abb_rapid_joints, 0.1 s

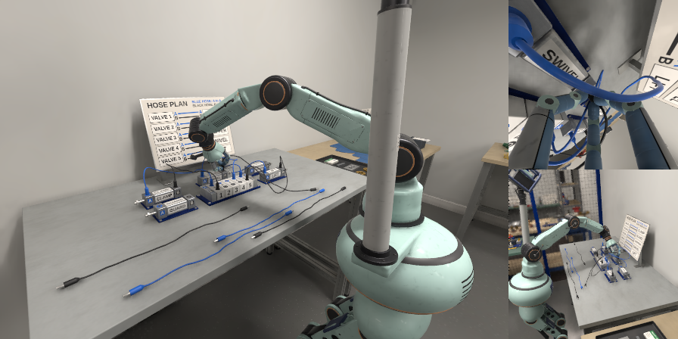R joints -23 54 61 -49 66 109, 651 103 929, 27 -60 -76, 37 -66 65, 8, tips 0 -18 146, 8 5 143, -7 5 143. Torso joints 279. Base. Camera -249 714 1321, 69 -63 -36, -66 -75 3
MoveAbsJ [-22.7,54.3,60.8,-49.2,66.2,108.5], vmax, fine, tool0;
g_MoveTo 8.1;
Set_thumb [0.0,-18.1,146.4];
Set_index [8.2,5.2,143.0];
Set_middle [-6.9,4.9,142.5];
Set_torso [278.9];
Set_base [0.0,0.0,0.0];

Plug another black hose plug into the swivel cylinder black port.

MoveAbsJ [-22.6,55.4,60.6,-49.1,65.7,108.7], vmax, fine, tool0;
g_MoveTo 0.0;
Set_thumb [0.0,-18.9,146.4];
Set_index [-1.1,-1.1,137.2];
Set_middle [1.5,-1.6,137.4];
Set_base [-0.1,0.1,0.0];
